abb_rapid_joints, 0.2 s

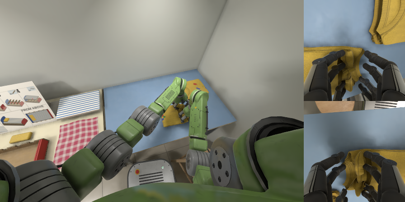R joints 18 -32 64 72 132 132 17, 403 -304 810, 1 0 -100, -11 99 0, 46, tips 18 -31 147, 18 31 147, -18 31 146, -18 -31 147. L joints -45 50 8 28 165 88 -67, 510 -292 821, 3 -27 -96, 10 -96 28, 46, tips 19 31 147, 18 -31 147, -18 -31 147, -18 31 147. Torso joints 698. Base. Head -8 56. Camera 104 -13 1533, 55 -8 -83, -14 -99 0
T_ROB_R: MoveAbsJ [18.3,-31.8,64.4,72.4,132.0,131.9,17.4], vmax, fine, tool0;
T_ROB_R: g_MoveTo 46.2;
T_ROB_R: Set_thumb [18.4,-31.1,146.8];
T_ROB_R: Set_index [18.4,31.0,146.6];
T_ROB_R: Set_middle [-18.4,31.1,146.4];
T_ROB_R: Set_ring [-18.4,-30.9,146.5];
T_ROB_L: MoveAbsJ [-44.9,50.5,7.7,28.3,164.6,88.1,-66.7], vmax, fine, tool0;
T_ROB_L: g_MoveTo 45.9;
T_ROB_L: Set_thumb [18.7,31.1,146.8];
T_ROB_L: Set_index [18.4,-30.8,146.9];
T_ROB_L: Set_middle [-18.4,-30.9,146.6];
T_ROB_L: Set_ring [-18.4,30.8,146.8];
Set_torso [698.1];
Set_base [0.0,0.0,0.0];
Set_head [-8.0,56.0];

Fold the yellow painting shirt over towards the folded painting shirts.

T_ROB_R: MoveAbsJ [18.3,-31.8,64.4,72.4,132.0,131.8,17.4], vmax, fine, tool0;
T_ROB_R: g_MoveTo 45.7;
T_ROB_R: Set_thumb [18.4,-31.2,146.8];
T_ROB_R: Set_index [18.4,31.1,146.5];
T_ROB_R: Set_middle [-18.4,31.1,147.4];
T_ROB_R: Set_ring [-18.4,-31.0,146.5];
T_ROB_L: MoveAbsJ [-44.9,50.7,7.5,28.1,164.8,87.9,-66.6], vmax, fine, tool0;
T_ROB_L: g_MoveTo 45.5;
T_ROB_L: Set_thumb [18.7,31.2,146.8];
T_ROB_L: Set_index [18.4,-30.9,146.8];
T_ROB_L: Set_ring [-18.4,31.0,146.7];
Set_head [-8.2,56.0];
